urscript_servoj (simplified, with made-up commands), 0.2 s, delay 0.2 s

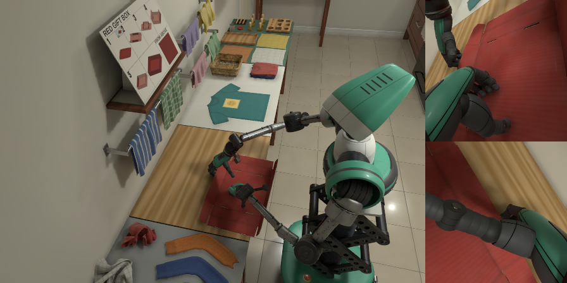R joints 61 22 -60 73 44 -66 20, 601 -61 11, -13 -7 -99, 90 40 -15, 67, tips 122 1 31, 23 83 107, 4 84 111, -13 78 106, -32 97 106. L joints 27 28 -27 105 53 -75 -29, 475 91 17, 1 0 -100, -48 88 -1, 58, tips 15 -11 124, 21 -82 125, 4 -86 125, -13 -83 122, -27 -85 110. Torso joints 254. Base. Camera 289 1028 1303, 23 -70 -68, -96 -26 -6
right: servoj([1.0597, 0.3759, -1.0520, 1.2803, 0.7751, -1.1549, 0.3468])
right: rq_move(76)
right: set_thumb([0.122, 0.001, 0.031])
right: set_index([0.023, 0.083, 0.107])
right: set_middle([0.004, 0.084, 0.111])
right: set_ring([-0.013, 0.078, 0.106])
right: set_little([-0.032, 0.097, 0.106])
left: servoj([0.4631, 0.4906, -0.4732, 1.8245, 0.9239, -1.3045, -0.5071])
left: rq_move(101)
left: set_thumb([0.015, -0.011, 0.124])
left: set_index([0.021, -0.082, 0.125])
left: set_middle([0.004, -0.086, 0.125])
left: set_ring([-0.013, -0.083, 0.122])
left: set_little([-0.027, -0.085, 0.110])
set_torso([0.254])
set_base([0.000, 0.000, 0.0000])

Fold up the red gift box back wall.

right: servoj([1.0562, 0.4368, -1.0653, 1.3635, 0.8099, -1.1239, 0.3175])
right: rq_move(81)
right: set_index([0.023, 0.081, 0.105])
right: set_little([-0.032, 0.099, 0.105])
left: servoj([0.4480, 0.4878, -0.4803, 1.7988, 0.9202, -1.2840, -0.5260])
left: rq_move(89)
left: set_thumb([0.016, -0.011, 0.125])
left: set_index([0.021, -0.083, 0.126])
left: set_middle([0.004, -0.092, 0.127])
